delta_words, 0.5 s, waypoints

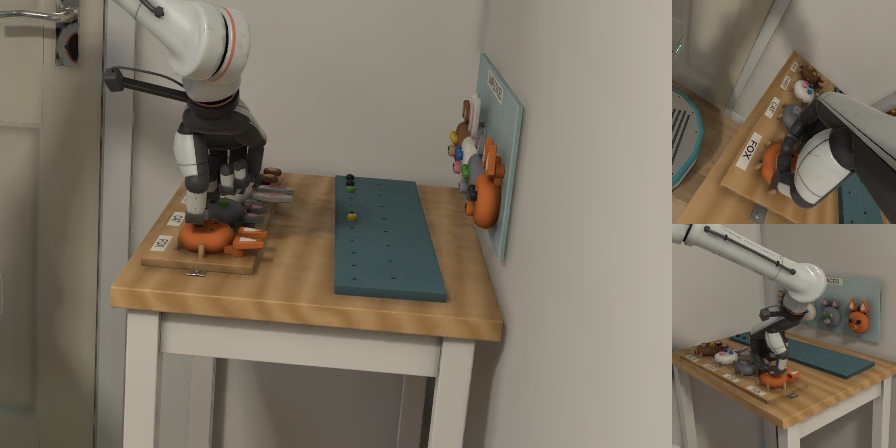R -147 427 1433, 1 100 0, 5 0 100, 0, tips 25 53 151, 27 76 152, 9 62 103, -14 57 92, -30 56 82. Base. Camera 460, 2 28 96, 100 -8 0

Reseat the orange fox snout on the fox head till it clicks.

R left 2 down 17 near 1 tipaway 0t503523490i504480490m500500491r499501492l501502493 B500500500
